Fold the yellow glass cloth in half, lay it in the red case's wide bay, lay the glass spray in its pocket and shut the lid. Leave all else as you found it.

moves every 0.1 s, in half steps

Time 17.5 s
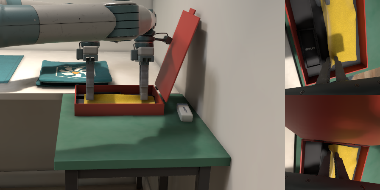C516 R507607591503597478514478404013e487532523 L462607585503597478514478404014e428549677

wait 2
R496496497
R496496502 L499498503
R495494507 L496494509
R494486514 L495486516
R494468519504500500500 L495468521504500500500
R497448515509500500500 L496450522507498501500
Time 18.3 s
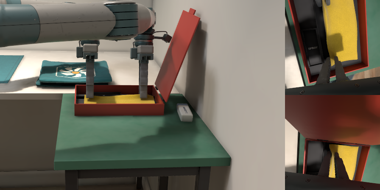C516 R506605594503598478514478403013e486531525 L461605587503598478514478403014e426548679

R500432496513500500500 L501432520509494504500
R502428470516500500540 L508424519506486506536
R505438438513500500540 L518430520498476510500
R507454412510502497540e529468394 L523442526490468510500
R511466397507502496540 L529452530483462511500
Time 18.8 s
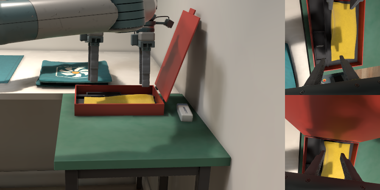C516 R507592587504599488514487402053e491523511 L464591592501598480526480406050e426539680

R510472388504502495540 L530458531479460511500
R511474385503502496540 L532460530479458511500
R510476383503502496534 L532460530477458512500e462494527
R512476382503502496500 L535460531477458512500e462498527
R512478387504502495500 L536460533476458511500e463498524
